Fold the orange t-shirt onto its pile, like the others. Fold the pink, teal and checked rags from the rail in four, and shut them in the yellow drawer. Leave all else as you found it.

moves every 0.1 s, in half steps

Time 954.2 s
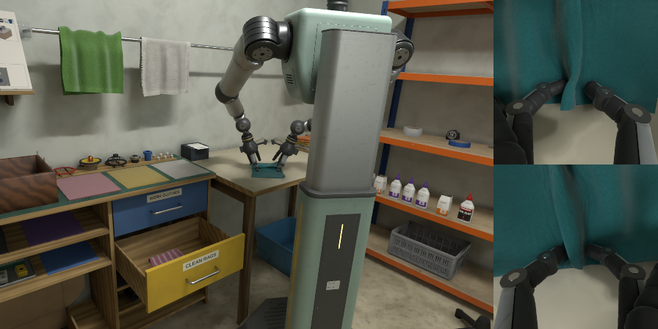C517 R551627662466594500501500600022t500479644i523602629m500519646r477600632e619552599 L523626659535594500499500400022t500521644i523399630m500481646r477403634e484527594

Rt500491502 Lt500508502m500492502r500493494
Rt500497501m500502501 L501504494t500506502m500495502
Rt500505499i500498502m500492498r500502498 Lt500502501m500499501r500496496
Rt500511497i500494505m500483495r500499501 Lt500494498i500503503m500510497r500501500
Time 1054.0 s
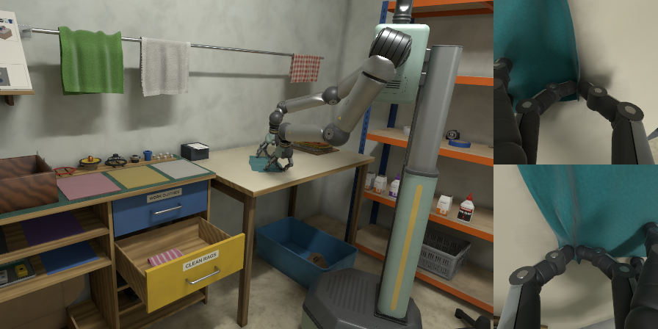C517 R546627723497598518400497496000t500490643i523582644m500507644r477577645e619532697 L556625661503593535598504482000t500511643i523421645m500494643r477414641e594558564

R502490499500502504500 L501494497
R502484499501500506500i500497501 L499486498501500506500r500505503
R501478497499500509500t500508497i500497501m500487495 L499478498501500508500t500489496m500514494
R498476496500500511500t500504499m500493498r500500501 L498478496501500508500t500494498i500501500m500507497
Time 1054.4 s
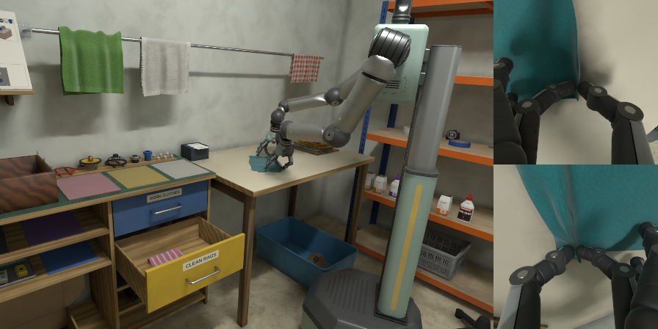C517 R545624723491598517400492497000t500490644i523577645m500507644r477577645e624533699 L555622661498593536598509482000t500511643i523422645m500493644r477419644e594559562

R497474499500500511500 L498478496501502508500t500495499m500505499r500501500
R497476497500500511500t500506498 L497478497502502510500
R496476500500500511500m500492497 L495478498502500510500m500506498
R495478498499500509500 L495478498502500510500t500494498i500499500r500502501
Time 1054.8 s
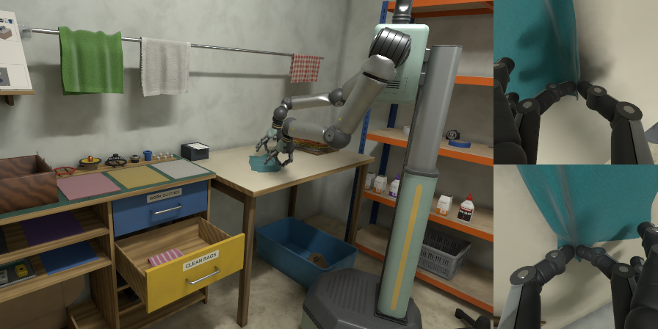C517 R544620724484597517401484497000t500490644i523577645m500507645r477577646e630534702 L554618661492593537597516481000t500511644i523423645m500493644r477420644e594560559

R495478498499500509500i500501500 L494478496504500509500m500507498
R494476496500500511500r500500499 L492478497504500509500
R495476498500502511500 L492478497501500508500m500507497
R493478499499502509500 L492478497501500508500t500493497m500508497
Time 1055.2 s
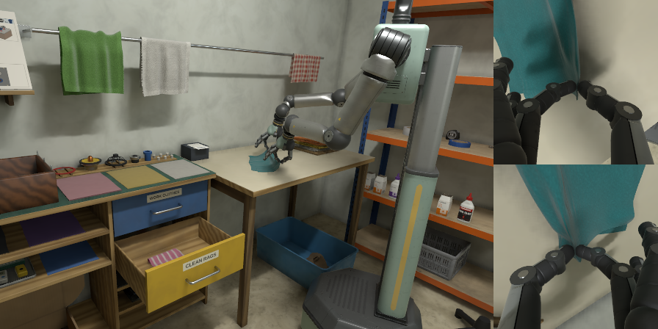C517 R542615723477596517403477498000t500489644i523578645m500507645r477577645e634535704 L552613660486591539596523481000t500511644i523422645m500493645r477422645e593560556

R493480499499500507500r500501500 L493482499501500508500
R495484498501498506500 L493486499501500508500
R497488497501500506500 L495488498502500506500
R498492496 L497492497502500504500
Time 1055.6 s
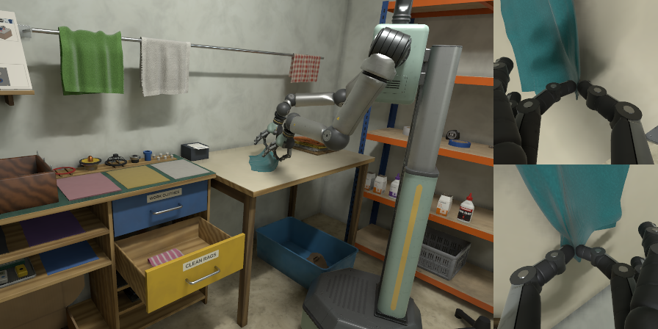C517 R541612723472595517404472498000t500489644i523578645m500507645r477578645e636535705 L550611661481590540594527482000t500511644i523422645m500493645r477422645e591560554

hold
hold
hold
R499492498e496492500 L501492497e495492504
R501480497e496478500 L501480497e495478504
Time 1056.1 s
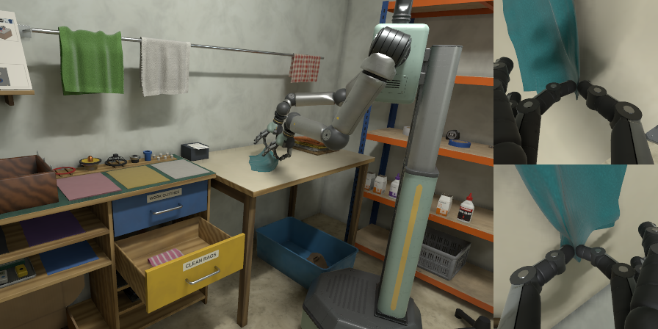C517 R540611723472595517404472498000t500489644i523578645m500507645r477578645e636534705 L550610661481590539594528482000t500511644i523422645m500493645r477422645e590560554

R501464497e496464500 L501464497e497464503
R503450497e496458500 L501452497e500458504
R501444497e496456500 L501446497e502458506
R501450497e496456500 L501450497e501458506
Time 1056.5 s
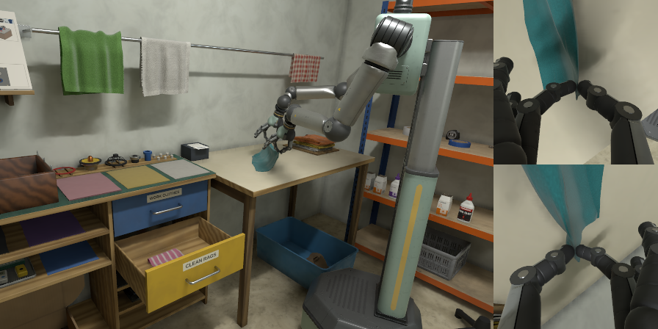C517 R541601723472595517404472498000t500489644i523578645m500507645r477578645e636526706 L550599661481590540594528482000t500511644i523422645m500493645r477422645e591552554

R501456497e496458500 L504458498e498458505
R501462497e497460499 L501462497e497458503
R501460497e497460497 L501460497e497458503
R501464497e497460497 L501466497e496458502
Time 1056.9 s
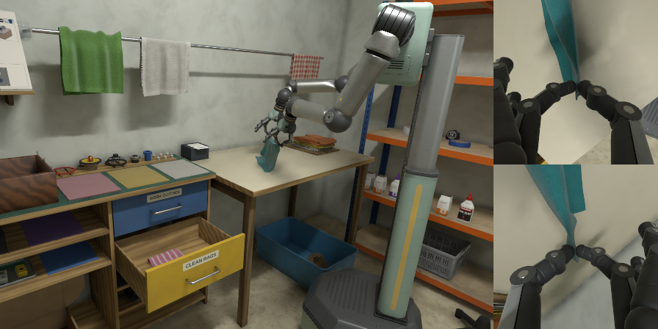C517 R541594723472595517404472498000t500489644i523578645m500507645r477578645e636517706 L550592661481590539594528482000t500511644i523422645m500493645r477422645e591543554

R501476497e497468497 L501478497e494466501
hold
hold
hold
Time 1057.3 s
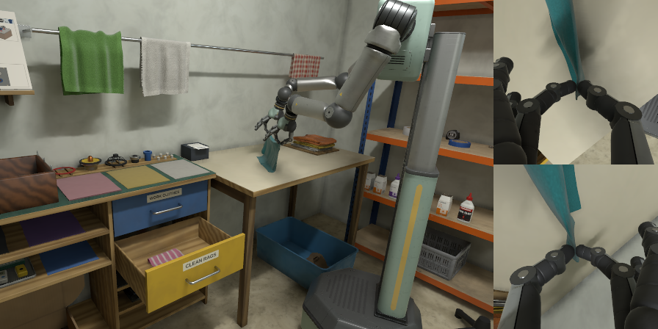C517 R541591723472595517404472498000t500489644i523578645m500507645r477578645e636513705 L550590661481590539594528482000t500511644i523422645m500493645r477422645e590539553

hold
hold
R503496497
hold
hold
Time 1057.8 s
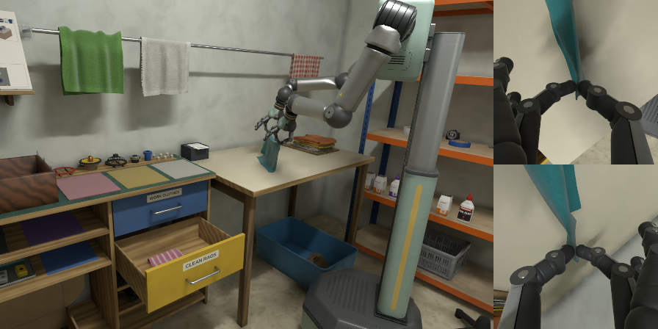C517 R541591723472595517404472498000t500489644i523578645m500507645r477578645e636513706 L550590661481590539594528482000t500511644i523422645m500493645r477422645e590539553

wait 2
R501496491501500502500 L500498489
R501494482500498504500 L497496482499500503500
R501494476500498504500 L494496475500498504500
R499492472500500504500 L492494471501498506500
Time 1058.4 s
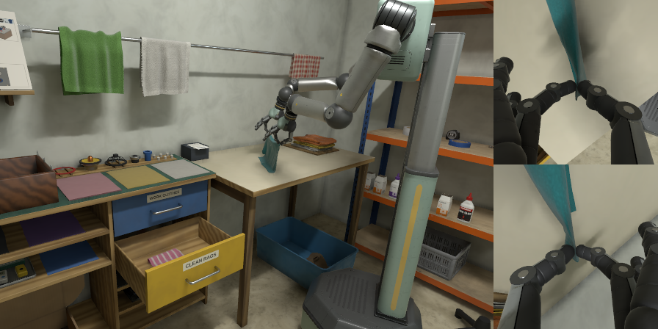C517 R541591721470594516405470497000t500489644i523578645m500507645r477578645e638514705 L550589659480590539594529482000t500511644i523422645m500493645r477422645e590539551

R498492470498500505500 L492494471501500506500
R498494470499500507500 L490494472501500506500
R498494475499498507500 L491496473501500506500
R496494476498498505500 L491494473501500506500
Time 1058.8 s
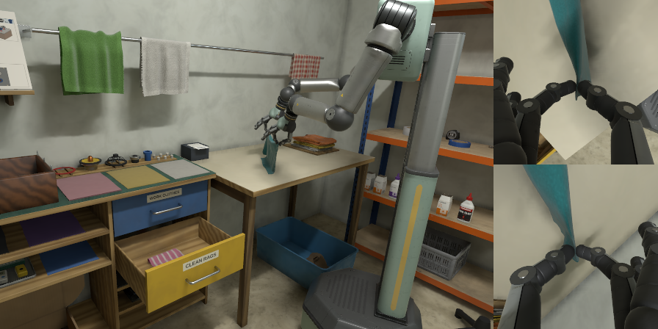C517 R540590715466593515406466497000t500489644i523578645m500507645r477578645e641516705 L547588653475589539593533483000t500511644i523422645m500493645r477422645e589540544

R495492474498500505500 L488494472501500506500
R494492475499500507500 L486494473501498506500
R494492476499498507500 L487494475501498506500
R495494478499498507500 L490494476501500506500
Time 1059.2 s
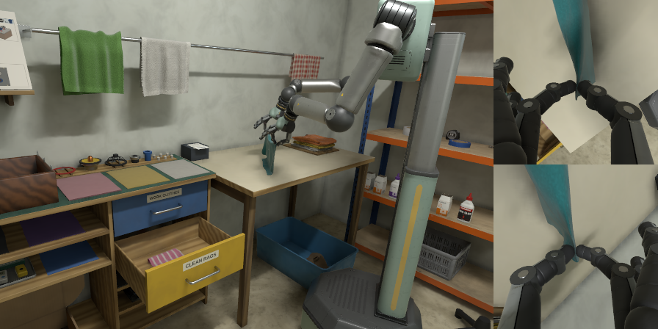C517 R538589710461591513408462497000t500489644i523578645m500507645r477578645e642518704 L544587647470587539591538483000t500511644i523422645m500493645r477422645e587540538

R495494478 L488496477499500507500
R493494479500500504500 L488496477
R491494478499500507500 L486494478500500504500
R491494478499500507500 L487494479501500506500
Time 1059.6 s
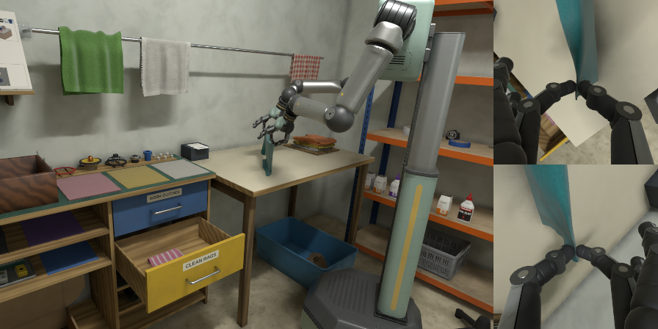C517 R536588706458590512409458497000t500489644i523578645m500507645r477578645e643519703 L541587642467586539589542483000t500511644i523422645m500493645r477422645e586539534

R491494480499500507500 L485494480501498506500e478488479
R491494480498498505500 L486494482501498506500e479488481
R490494482498498505500 L486494482501500506500
R489494483499500507500 L488496481501500506500
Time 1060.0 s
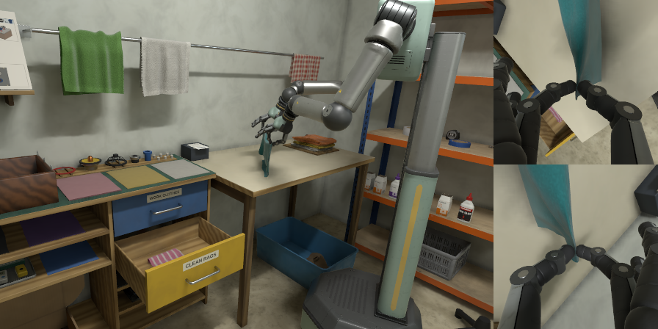C517 R534587702454588511411454497000t500489644i523578645m500507645r477578645e644520703 L538586639463584539587546484000t500511644i523422645m500493645r477422645e582537529

R489494483501500506500 L483496481499500507500
R489492483501498506500 L484496483499500507500
R487492486499498507500 L485494485501498506500
R488494488498500505500 L486494487501498506500
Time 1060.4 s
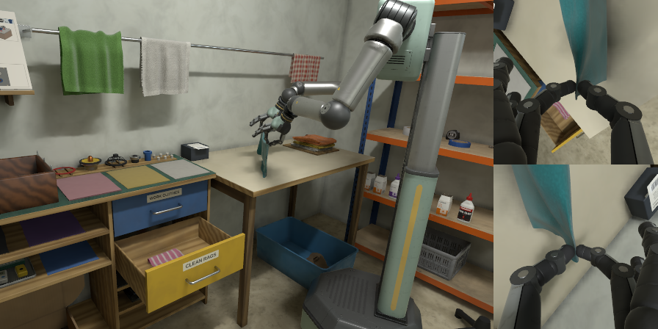C517 R531586699450586510414450496000t500489644i523578645m500507645r477578645e644521702 L534585635458583538585550484000t500511644i523422645m500493645r477422645e579535525

R487494486498500505500 L484494487501500506500
R487494486499498507500 L482494488501500506500
R488494488499498507500 L483496485501500506500
R487494490499500507500 L484496487501500506500
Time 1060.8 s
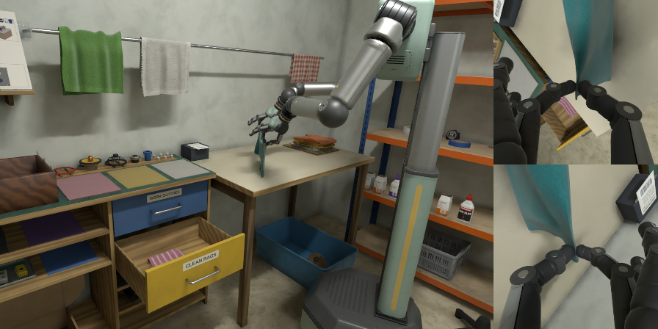C517 R528586696446584509416446496000t500489644i523578645m500507645r477578645e644521701 L530584633455581538583554484000t500511644i523422645m500493645r477422645e576533522

R485494491498500505500 L482494488501498506500
R485496491498500505500 L483494490501498506500
R483494492499498507500 L483494490499500507500
R485494491499498509500 L481494491499500507500
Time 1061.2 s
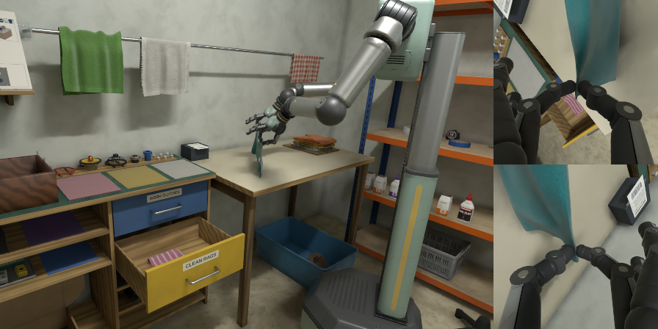C517 R524585695442581507418442497000t500489644i523578645m500507645r477578645e643522700 L526583631450578538580558485000t500511644i523422645m500493645r477422645e574531520

R484492494498498510500 L481496491499498509500
R484494494498498510500 L482496493500498511500
R482494494498498510500 L481494495500498511500
R482496493498498510500 L481496495500498511500
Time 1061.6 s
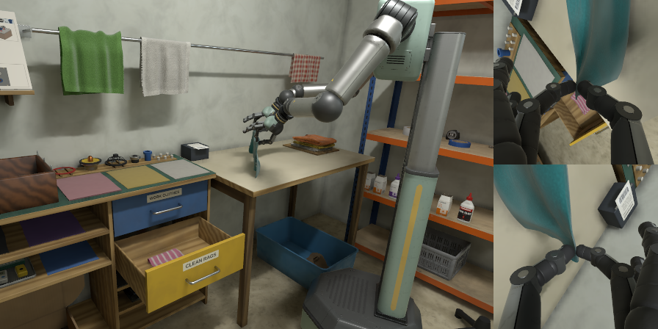C517 R520584693437577505423437497000t500489644i523578645m500507645r477578645e643522699 L521583630445575537576563486000t500511644i523422645m500493645r477422645e570528519

R481494495498498510500 L481496495500498511500
R480494498498498510500 L481496495499498509500e479486502
R480494498498498510500 L480494498499498509500
R480496498498498510500 L478494499500498511500
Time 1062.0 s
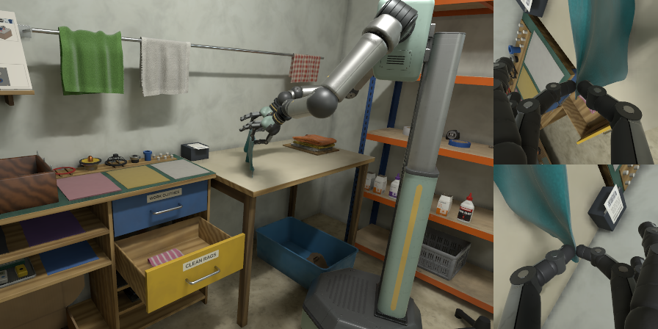C517 R515583693431573502427431497000t500489644i523578645m500507645r477578645e641523698 L516582629439571535572569487000t500511644i523422645m500493645r477422645e565525520

R478494499498498510500 L478496499500498511500
R478494499498498510500 L478494499499498509500
R478494499498498510500 L478494500499498509500
R478496500498498510500 L479494502500498511500
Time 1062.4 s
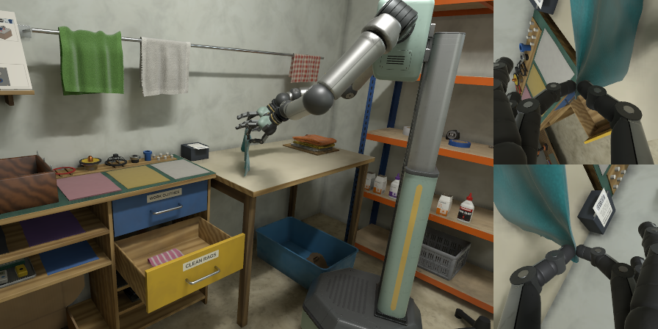C517 R509582693426568500432426497000t500489644i523578645m500507645r477578645e639523697 L511581629433566534567574488000t500511644i523422645m500493645r477422645e562523521

R478494500498498510500 L481496502502498510500
R481494502498498510500 L481494502501498508500
R484496503 L485496500499500507500
R487496501500500504500 L489498500500500504500
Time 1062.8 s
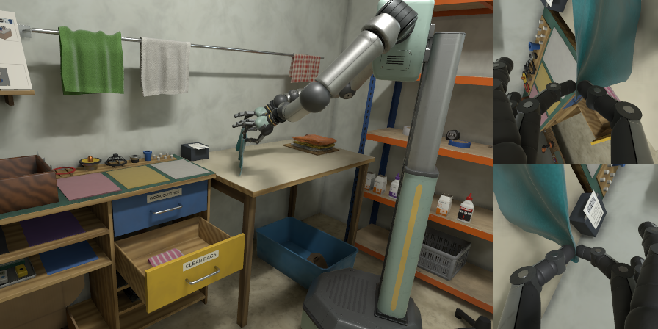C517 R505582694423563498437423497000t500489644i523578645m500507645r477578645e636523696 L506580630429562534562578488000t500511644i523422645m500493645r477422645e560521524

hold
hold
hold
hold
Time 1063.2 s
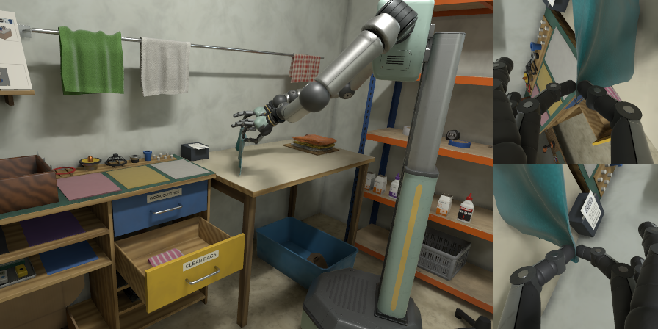C517 R504581694422562498438422498000t500489644i523578645m500507645r477578645e636523695 L506580630429561534562578489000t500511644i523422645m500493645r477422645e560521524

R502498499 L502498499
hold
hold
hold
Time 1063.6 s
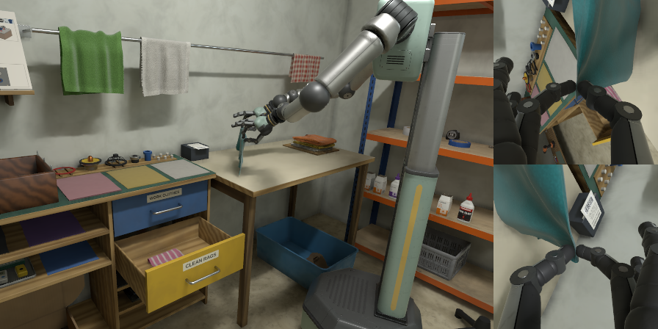C517 R504582694422562498438422498000t500489644i523578645m500507645r477578645e636523695 L506580630429561534562578489000t500511644i523422645m500493645r477422645e560521524

hold
hold
hold
hold
hold
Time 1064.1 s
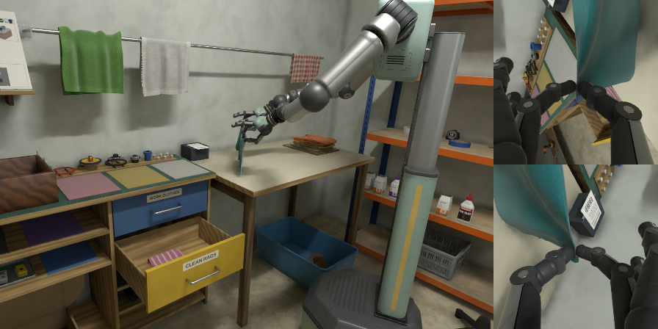C517 R504582694422562498438422498000t500489644i523578645m500507645r477578645e636523695 L506580630429561534562578489000t500511644i523422645m500493645r477422645e560521524

hold
hold
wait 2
R506502499 L504502498
R508508499 L508508499501500502500
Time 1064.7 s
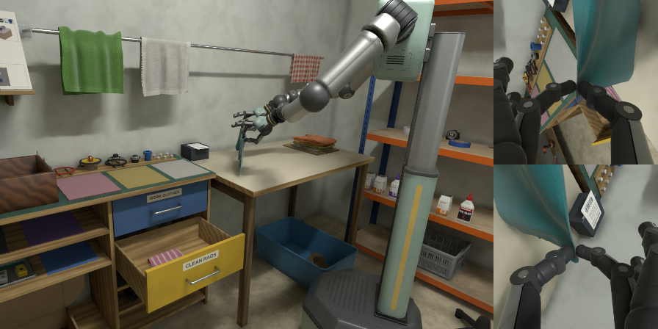C517 R504582694422562498438422498000t500489644i523578645m500507645r477578645e636523695 L506580630429561534562578489000t500511644i523422645m500493645r477422645e560521524

R511514500 L513514499
R513516501 L515516500
R515518500498500501500 L515516500e500500511
R515518500 L515518500
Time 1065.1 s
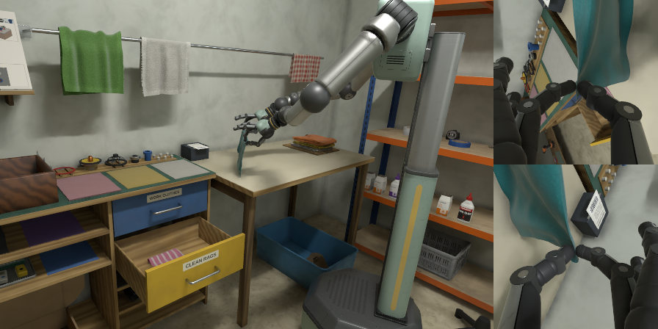C517 R506585694422562498438422498000t500489644i523578645m500507645r477578645e638524695 L508584630428561534561578489000t500511644i523422645m500493645r477422645e561522525

R515516500 L513516501
R515516500 L518518501498500501500
R517516499 L517514499
R518516501 L517516499
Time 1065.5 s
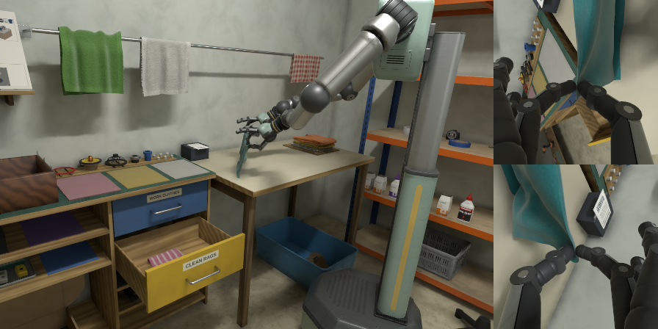C517 R509589694422562497438422498000t500489644i523578645m500507645r477578645e640525694 L511588631428561534561579488000t500511644i523422645m500493645r477422645e561523527

R518514501 L517516499
R517514499 L517514499
R516514497 L517514499
R518514497 L519514498
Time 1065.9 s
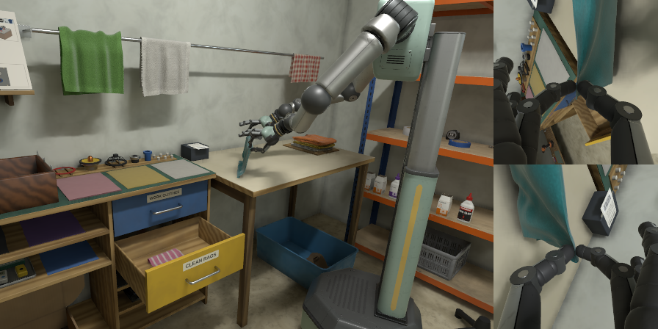C517 R512593694422562497438422498000t500489644i523578645m500507645r477578645e643526694 L514592631428561534561579488000t500511644i523422645m500493645r477422645e563524529

R519514498 L519516498
R520514500 L519516498
R518514501 L519514498
R517514499e504500505 L519514498
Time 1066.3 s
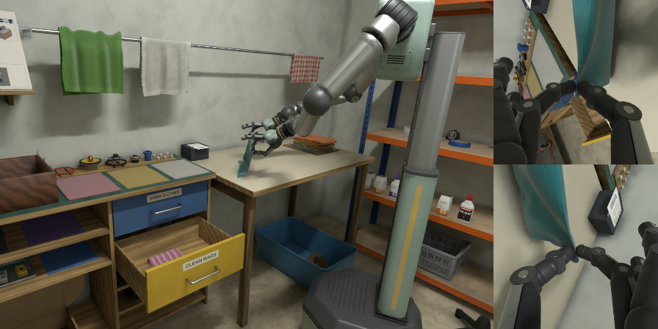C517 R516597695422562497438422498000t500489644i523578645m500507645r477578645e646527694 L518596631428561533561579488000t500511644i523422645m500493645r477422645e564526530

R519514498 L519514498
R519514498 L519514498
R519514498 L519514498e502502510
R519514498 L519514498
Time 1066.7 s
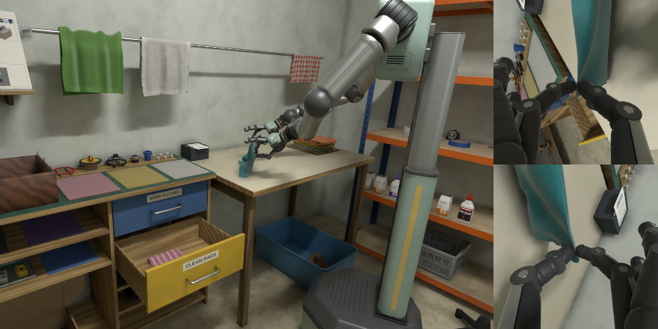C517 R520600695422562497438422498000t500489644i523578645m500507645r477578645e648528695 L522599631428561533561579488000t500511644i523422645m500493645r477422645e566527531

R519514498 L518512501
R519512498 L522514500
R519512498 L519514498
R519514498 L519514498
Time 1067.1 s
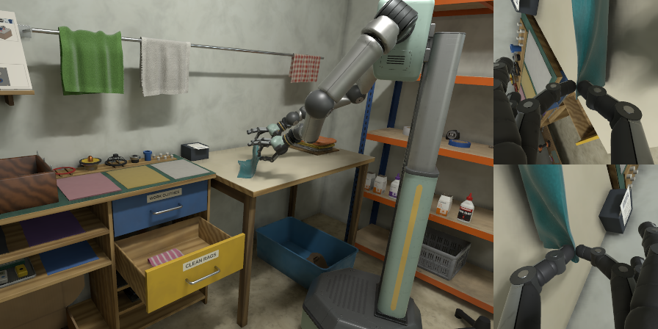C517 R524603695422562497438422498000t500489644i523578645m500507645r477578645e651528695 L526602631428561533561579488000t500511644i523422645m500493645r477422645e567528533

R519514498 L519514498
R520512500 L519514498
R520514500 L519514498
R519514498 L519514498
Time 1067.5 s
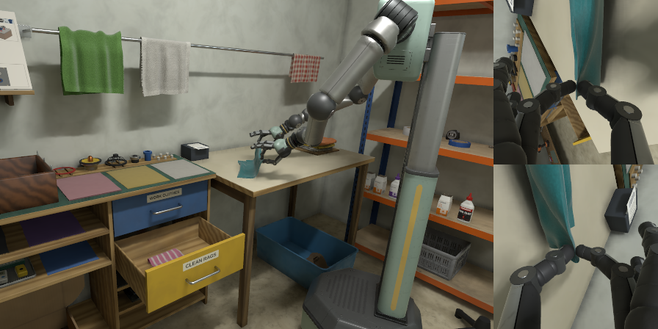C517 R528607695422562497438422498000t500489644i523578645m500507645r477578645e654529694 L529605631428561533561579488000t500511644i523422645m500493645r477422645e569530535

R519514498 L519514498
R519512498 L519512498
R519514498 L519512498
R519514498 L519514498
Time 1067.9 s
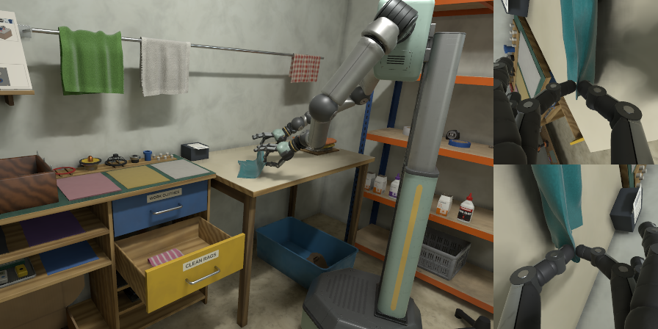C517 R532611695422562497438422498000t500489644i523578645m500507645r477578645e656530694 L534609632428561533561579488000t500511644i523422645m500493645r477422645e572531536

R519512498 L519516498
R519512498 L519514498
R519514498 L520512500
R519514498 L519514498
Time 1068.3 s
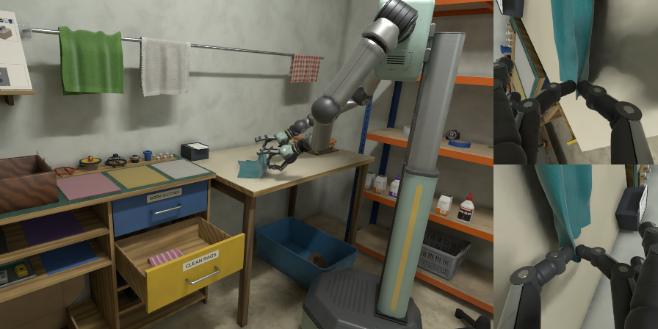C517 R536614695422562497438422498000t500489644i523578645m500507645r477578645e658530694 L537613632428561533561579488000t500511644i523422645m500493645r477422645e574533538

R519512498 L521514498e507504510
R519512498 L521514498
R519512498 L517512499
R519512498 L522512500
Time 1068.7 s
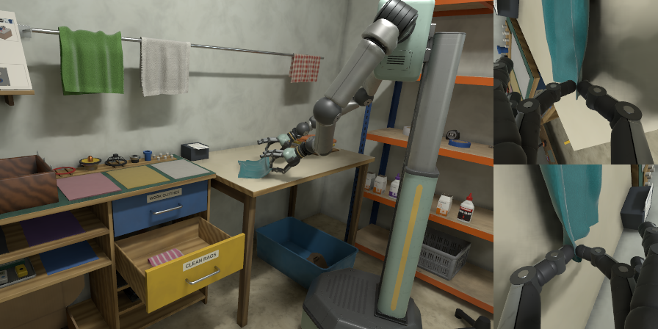C517 R540617695422562497438422498000t500489644i523578645m500507645r477578645e660531693 L541616632428561533561579488000t500511644i523422645m500493645r477422645e576534540

R522512500 L521512498
R522512500 L519512498
R521512498 L522512500
R519510498 L521512498
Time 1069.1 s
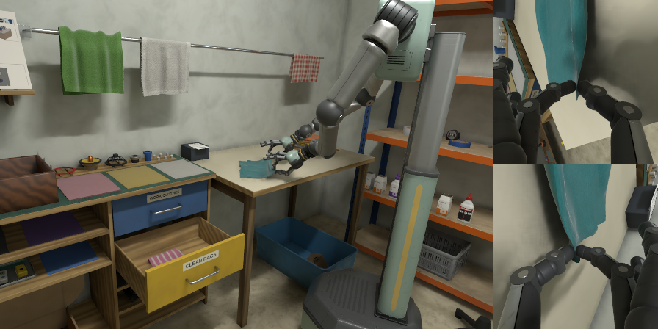C517 R544620695422562497438422498000t500489644i523578645m500507645r477578645e663531693 L546619632428561533561579488000t500511644i523422645m500493645r477422645e579536542

R520510500 L520510496
R522510500 L521510498
R521510498 L522510500
R521508498 L522510500
